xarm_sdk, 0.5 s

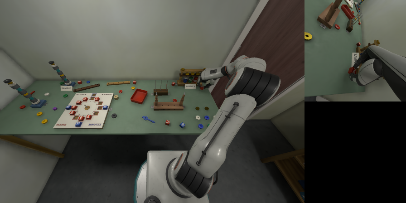R 666 -269 834, 25 -9 -96, 36 93 1, 8, tips 21 45 176, 22 87 178, 9 61 94, -14 58 83, -30 58 75. Base. Head 0 50. Camera 19 154 1410, 64 0 -77, 0 -100 0
arm.set_servo_cartesian([666.1, -269.0, 834.3, 179.5, 15.3, 158.5])
arm.set_gripper_position(48)
arm.move_thumb(21.3, 45.0, 176.3)
arm.move_index(21.9, 86.7, 177.7)
arm.move_middle(9.4, 61.4, 94.2)
arm.move_ring(-13.6, 57.8, 83.3)
arm.move_little(-30.3, 58.2, 75.1)
base.move(0.0, 0.0, 0.0)
head.move(0.0, 50.0)

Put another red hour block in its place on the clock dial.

arm.set_servo_cartesian([642.4, -170.5, 897.6, 179.7, 15.2, 150.2])
arm.set_gripper_position(0)
arm.move_thumb(23.3, 60.0, 172.3)
arm.move_index(24.0, 72.9, 173.1)
arm.move_middle(9.5, 63.1, 89.2)
arm.move_ring(-14.2, 60.3, 79.3)
arm.move_little(-30.2, 59.1, 72.7)
base.move(0.0, 0.2, 0.0)
head.move(0.1, 50.1)
